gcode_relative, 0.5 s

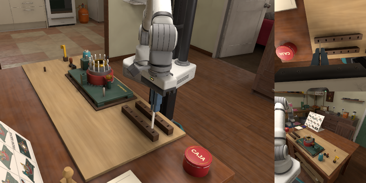R 532 401 133, 0 0 -100, -27 -96 0, 3. Camera 1035 734 527, -67 -55 -49, -65 75 5

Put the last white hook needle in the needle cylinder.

G91 G1 X-41.5 Y-103.4 Z38.9 A-0.2 B-0.2 C-8.3 S0.1
